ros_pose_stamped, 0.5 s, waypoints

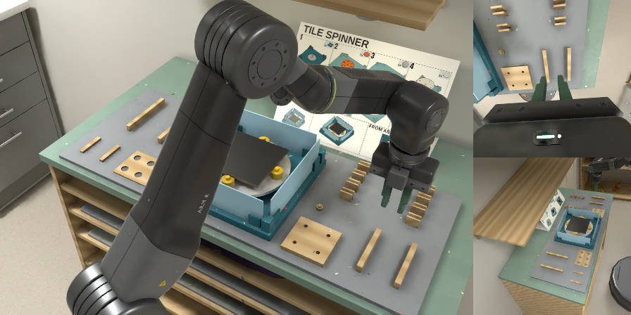R 546 -275 163, 0 1 -100, 0 -100 -1, 22. Base. Camera -214 -396 888, 64 41 -65, 53 -85 -1
pose: {position: {x: 0.5456, y: -0.2755, z: 0.1634}, orientation: {x: -1.000, y: 0.001, z: -0.002, w: 0.003}}
gripper: {position: 0.0220}
base: {forward: 0.0000, left: 0.0000, turn_left: 0.000}

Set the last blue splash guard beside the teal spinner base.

pose: {position: {x: 0.5457, y: -0.2770, z: 0.1636}, orientation: {x: -1.000, y: 0.001, z: -0.001, w: 0.002}}
